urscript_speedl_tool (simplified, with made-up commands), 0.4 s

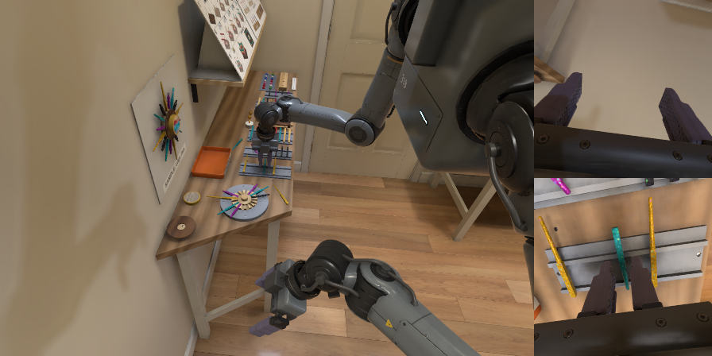R 14 755 935, 0 100 1, 100 0 -6, 22. L 5 638 311, -56 83 5, -9 0 -100, 94. Base. Camera 794, 2 67 75, 100 -3 0

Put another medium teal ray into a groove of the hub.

right: speedl(in_tool([-0.001, 0.001, 0.029, -0.01, 0.00, 0.00]), a=5)
right: rq_move(255)
left: speedl(in_tool([0.000, 0.000, 0.000, 0.00, 0.00, 0.00]), a=5)
left: rq_move(0)
set_base([0.000, 0.000, 0.000])
